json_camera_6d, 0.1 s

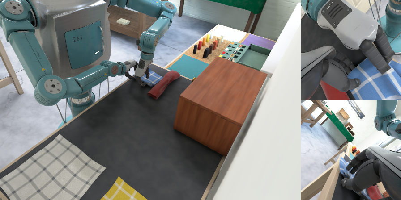R -87 -138 1140, 28 48 83, 52 -81 29, 24, tips 15 27 124, 21 67 125, 4 66 125. L -28 -109 1107, 24 46 85, 55 -79 27, 25, tips 15 -27 124, 21 -67 125, 4 -67 125. Base. Camera 687, 6 -74 -67
{"right": {"position": [-0.087, -0.138, 1.140], "rotation": [-0.807, -0.350, 0.476, 0.518, -0.806, 0.286], "gripper": 0.024, "thumb": [0.015, 0.027, 0.124], "index": [0.021, 0.067, 0.125], "middle": [0.004, 0.066, 0.125]}, "left": {"position": [-0.028, -0.109, 1.107], "rotation": [-0.802, -0.401, 0.443, 0.547, -0.791, 0.275], "gripper": 0.025, "thumb": [0.015, -0.027, 0.124], "index": [0.021, -0.067, 0.125], "middle": [0.004, -0.067, 0.125]}, "base": [0.000, 0.000, 0.000]}

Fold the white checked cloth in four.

{"right": {"position": [-0.095, -0.130, 1.131], "rotation": [-0.808, -0.350, 0.475, 0.517, -0.807, 0.286], "gripper": 0.024, "thumb": [0.015, 0.027, 0.124], "index": [0.021, 0.067, 0.126], "middle": [0.004, 0.066, 0.125]}, "left": {"position": [-0.036, -0.100, 1.097], "rotation": [-0.802, -0.400, 0.443, 0.547, -0.791, 0.276], "gripper": 0.025, "thumb": [0.015, -0.027, 0.124], "index": [0.021, -0.066, 0.125], "middle": [0.004, -0.067, 0.125]}, "base": [0.000, 0.000, 0.000]}
